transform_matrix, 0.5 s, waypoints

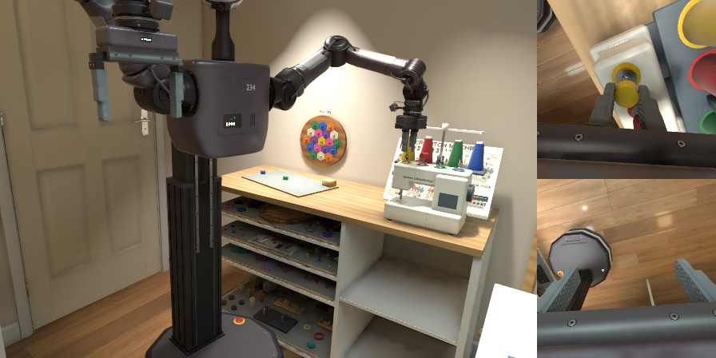R 399 -433 1201, 0 0 -100, 0 -100 0, 110. L 373 616 1030, 0 1 -100, 32 95 1, 25. Base. Camera 959 -711 1251, -68 69 -25, 71 71 3
right matrix: 1.000 0.000 -0.002 0.399 0.000 -1.000 0.000 -0.433 -0.002 0.000 -1.000 1.201; gripper: 0.110
left matrix: -0.948 0.319 0.003 0.373 0.319 0.948 0.005 0.616 -0.001 0.006 -1.000 1.030; gripper: 0.025
base: 0.000 0.000 0.000

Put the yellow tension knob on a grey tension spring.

right matrix: 1.000 0.000 -0.001 0.399 0.000 -1.000 0.001 -0.433 -0.001 -0.001 -1.000 1.201
left matrix: -0.948 0.319 0.003 0.373 0.319 0.948 0.005 0.617 -0.001 0.006 -1.000 1.019; gripper: 0.022
